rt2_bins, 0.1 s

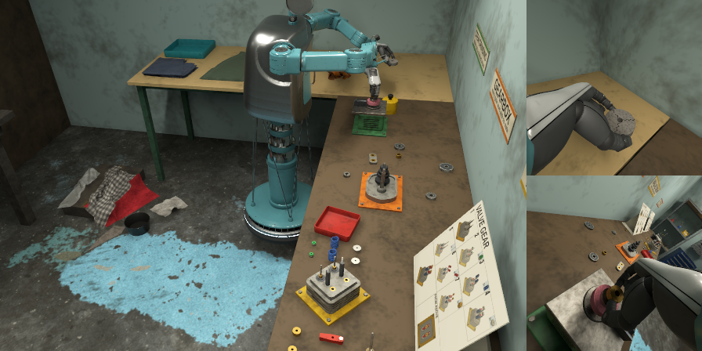R 451 -5 153, 1 -1 -100, 23 -97 1, 13, tips 15 28 106, 17 66 108, 6 45 63. L 521 356 198, 67 -22 -71, -32 -95 -1, 35, tips 15 -12 125, 15 -79 125, 7 -45 63. Base. Camera 458 -1973 1086, -23 78 -58, 97 24 -5

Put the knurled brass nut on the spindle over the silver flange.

0 128 128 128 128 129 129 255 129 126 129 128 130 129 128 128 128 128 128 128 128 128 128 203 128 128 128 128 128 128 128 128 128 128 128 128
